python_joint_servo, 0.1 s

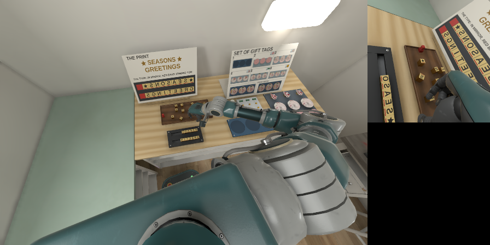R joints 11 64 -46 113 45 -38 11, 415 -203 863, -2 -1 -100, 81 58 -2, 18, tips 15 24 124, 15 70 126, 6 44 72, -10 40 64, -22 39 59. Torso joints 821. Base. Head -20 64. Camera 110 -27 1521, 41 -15 -90, -34 -94 0
arm.servo_j([0.196, 1.109, -0.801, 1.977, 0.783, -0.668, 0.184])
arm.gripper.move(0.018)
arm.move_thumb(0.015, 0.024, 0.124)
arm.move_index(0.015, 0.070, 0.126)
arm.move_middle(0.006, 0.044, 0.072)
arm.move_ring(-0.010, 0.040, 0.064)
arm.move_little(-0.022, 0.039, 0.059)
torso.move(0.821)
base.move(0.000, 0.000, 0.000)
head.move(-0.350, 1.118)

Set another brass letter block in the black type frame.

arm.servo_j([0.383, 1.151, -0.926, 1.798, 1.294, -0.604, -0.402])
arm.gripper.move(0.017)
arm.move_thumb(0.015, 0.023, 0.124)
arm.move_index(0.015, 0.069, 0.125)
arm.move_middle(0.006, 0.044, 0.074)
arm.move_ring(-0.010, 0.040, 0.066)
arm.move_little(-0.021, 0.039, 0.059)
